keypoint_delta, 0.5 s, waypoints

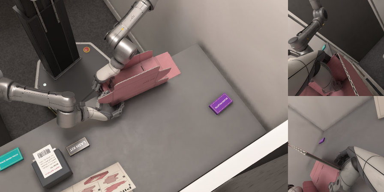R -71 1251 520, 47 22 85, 73 44 -52, 64, tips 12 11 133, 25 91 135, 6 91 135, -11 92 131. L -122 1295 592, 0 96 -28, 88 13 45, 36, tips 14 -23 134, 25 -75 135, 6 -75 135, -11 -76 132. Base. Camera 2170, 5 92 39, 100 -5 0

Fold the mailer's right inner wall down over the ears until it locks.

R500486501496499503504501498t500498501i500500501m500500500r500500500 L500500500495499497504500501t500500500i499506500m500506500r500504500 B500500500
